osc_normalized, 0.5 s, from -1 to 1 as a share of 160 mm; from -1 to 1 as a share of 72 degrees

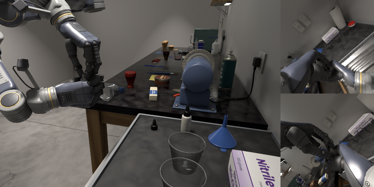R 474 128 179, 23 97 9, 97 -24 7, 0, tips 21 52 117, 19 41 75, 5 36 73, -10 33 69, -20 28 80. L 460 68 209, 3 1 -100, -99 13 -3, 9, tips 15 -34 124, 23 -58 125, 6 -58 125, -10 -41 57, -22 -41 52. Camera 754 -383 342, -27 90 -35, 96 29 0

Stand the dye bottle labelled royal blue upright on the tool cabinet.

[0.000, 0.000, 0.000, 0.000, 0.000, 0.000, -0.10, -0.033, -0.260, 0.050, 0.014, 0.238, 0.317, -0.007, 0.233, 0.310, -0.011, 0.266, 0.319, -0.053, 0.317, 0.191, 0.000, 0.000, 0.000, 0.000, 0.000, 0.000, 1.00, 0.000, 0.000, 0.000, 0.000, 0.000, 0.000, 0.000, 0.000, 0.000, 0.000, 0.000, 0.000, 0.000, 0.000, 0.000]
